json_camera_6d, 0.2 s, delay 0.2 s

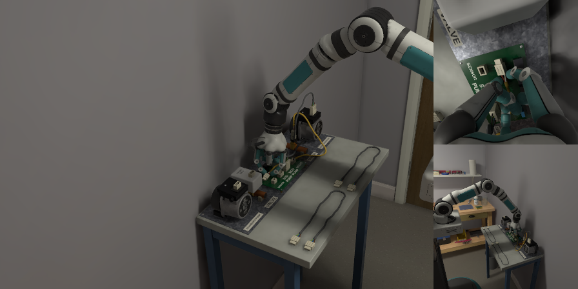R 180 91 1699, -6 91 41, 24 -38 89, 39, tips 0 28 100, 13 -4 147, 16 22 108, -16 22 108, -13 -4 147. Base. Camera 1010, -9 -85 -52
{"arm": {"position": [0.180, 0.091, 1.699], "rotation": [-0.969, -0.147, 0.199, 0.241, -0.382, 0.892], "gripper": 0.039, "thumb": [0.000, 0.028, 0.100], "index": [0.013, -0.004, 0.147], "middle": [0.016, 0.022, 0.108], "ring": [-0.016, 0.022, 0.108], "little": [-0.013, -0.004, 0.147]}, "base": [0.000, 0.000, 0.000]}

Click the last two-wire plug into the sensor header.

{"arm": {"position": [0.166, 0.104, 1.682], "rotation": [-0.941, -0.198, 0.273, 0.325, -0.317, 0.891], "gripper": 0.039, "thumb": [0.000, 0.028, 0.100], "index": [0.014, -0.004, 0.147], "middle": [0.016, 0.022, 0.109], "ring": [-0.016, 0.022, 0.109], "little": [-0.013, -0.004, 0.147]}, "base": [0.000, 0.000, 0.000]}
